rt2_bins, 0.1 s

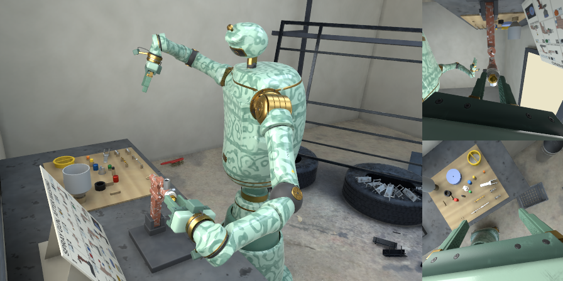R 468 -304 355, 35 0 -94, -1 -100 0, 110. L 420 457 215, 35 -94 1, 90 34 27, 27. Base. Camera 508 1232 708, -21 -90 -37, -98 22 4

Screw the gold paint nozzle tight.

0 128 128 128 128 128 128 0 128 128 128 114 166 126 193 128 128 128
